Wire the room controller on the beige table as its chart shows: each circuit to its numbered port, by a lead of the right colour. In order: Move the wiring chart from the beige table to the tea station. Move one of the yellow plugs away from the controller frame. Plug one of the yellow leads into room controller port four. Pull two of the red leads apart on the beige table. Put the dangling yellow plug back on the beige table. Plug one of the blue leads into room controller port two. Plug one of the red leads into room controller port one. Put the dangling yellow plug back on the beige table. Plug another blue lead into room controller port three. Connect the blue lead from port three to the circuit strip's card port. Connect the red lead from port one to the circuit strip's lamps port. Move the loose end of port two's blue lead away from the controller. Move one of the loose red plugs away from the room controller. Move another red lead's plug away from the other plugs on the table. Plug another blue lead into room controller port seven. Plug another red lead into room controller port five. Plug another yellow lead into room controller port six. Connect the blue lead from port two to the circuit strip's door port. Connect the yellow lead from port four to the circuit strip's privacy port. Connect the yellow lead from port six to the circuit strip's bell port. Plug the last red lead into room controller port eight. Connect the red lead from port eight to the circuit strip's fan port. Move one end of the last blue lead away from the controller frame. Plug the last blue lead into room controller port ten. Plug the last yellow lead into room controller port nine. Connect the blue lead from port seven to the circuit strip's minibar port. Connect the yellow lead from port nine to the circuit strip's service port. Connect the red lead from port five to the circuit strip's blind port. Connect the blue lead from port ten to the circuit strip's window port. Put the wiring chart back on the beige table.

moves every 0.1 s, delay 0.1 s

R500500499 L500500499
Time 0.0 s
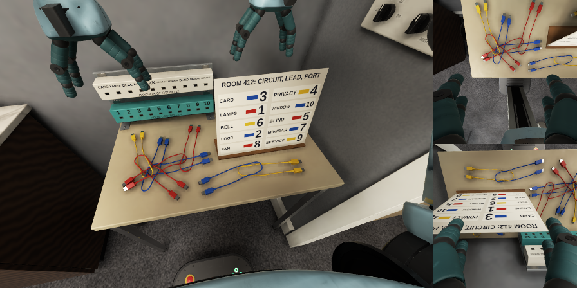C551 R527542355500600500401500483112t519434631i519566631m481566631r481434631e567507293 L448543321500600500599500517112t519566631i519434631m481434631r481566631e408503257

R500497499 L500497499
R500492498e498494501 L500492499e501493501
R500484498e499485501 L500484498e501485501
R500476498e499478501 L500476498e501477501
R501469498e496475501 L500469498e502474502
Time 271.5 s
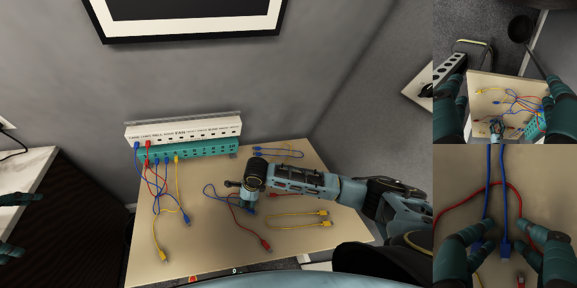C551 R529664310498600501511499599029t519479631i519523632m481522631r481478631e599593280 L381609273525596509468500595112t518566631i519434631m481434631r481566631e380555192

R506501499500500509500i500501501e515490493
R507500499500501511500
R507500499500501511500i500501500
R506499499501501509500i500500501
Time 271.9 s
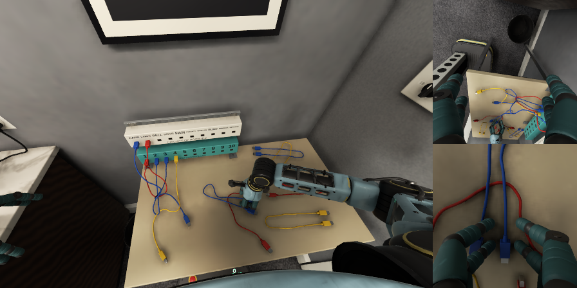C551 R530664310487599502512500599029t519479631i519523632m481522631r481478631e604590277 L381608272525596509468500595112t518566631i519434631m481434631r481566631e380555192

R504500499501500506500i500499499
R502501499i500498499
hold
hold
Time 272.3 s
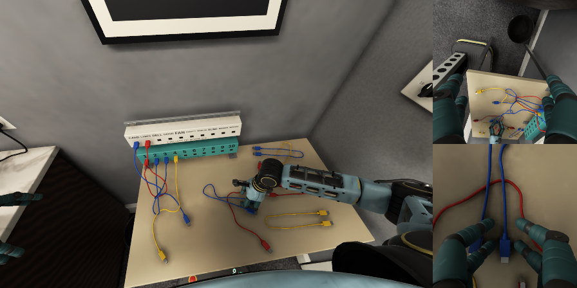C551 R531664310482598502512500599027t519479631i519522631m481522631r481479631e606588275 L381608273525596509468500595112t518566631i519434631m481434631r481566631e380555192

R501502499t500505500i500494500m500496501r500504501
hold
R501503499t500506500i500494500m500495500r500505500
Rt500506500i500494500m500494500r500506500
R500504500499500497500t500506500i500494500m500493500r500506500
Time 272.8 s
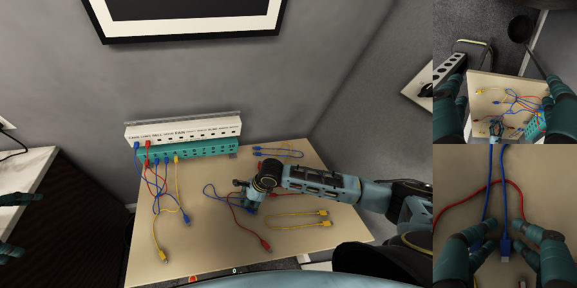C551 R531664310482598502512500599016t519484631i519516632m481519632r481480632e606588276 L381609273525596509468500595112t518566631i519434631m481434631r481566631e380555193

R500505501499500492500t500506500i500494500
R499506501498500488500t500506500i500494500m500494500r500507500
R499506500498500486500t500506500i500494500m500494500r500507500
R499505499499500489500t500505500i500494500m500496500r500502500
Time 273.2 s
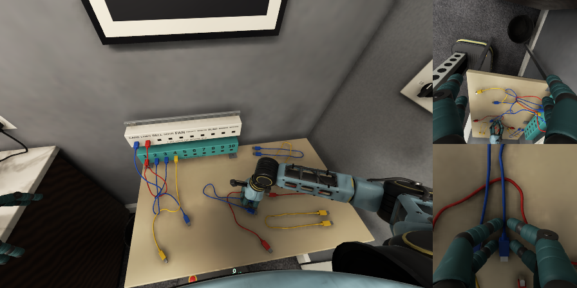C551 R531664310492600501512500599001t519492631i519509632m481514632r481484632e601592279 L381609273525596509468500595112t518566631i519434631m481434631r481566631e380555192

Rt500507497i500488495m500487495r500513495
R501504499t500518490i500473484m500471485r500529485
Rt500526482i500462471m500460472r500541473
Rt500527482i500461469m500459470r500542471
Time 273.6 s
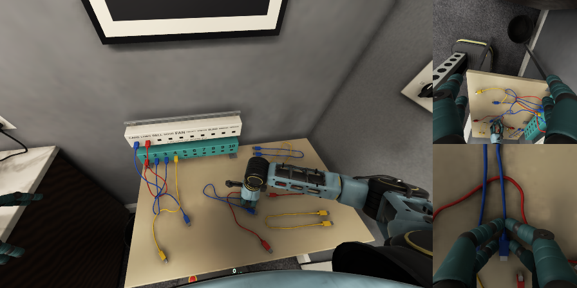C551 R531665310500600500512500599000t519495631i519506631m481512632r481486631e599593280 L381608272525596509468500595112t518566631i519434631m481434631r481566631e380555192

hold
hold
R501497499
R501490499
R499477500500497500500
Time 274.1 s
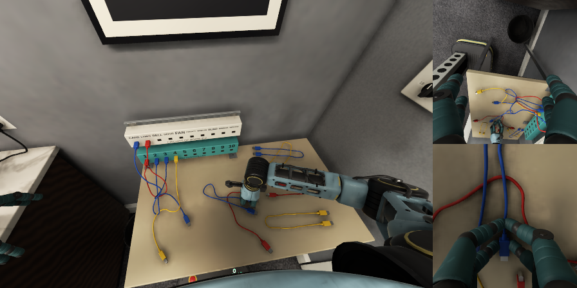C551 R531664310500600500512500599000t519495631i519505631m481512631r481487631e599593280 L381608272525596509468500595112t518566631i519434631m481434631r481566631e380555192

R496466502500493500500
R490468508500483500500
R484476514499473501500
R479485518499465501500
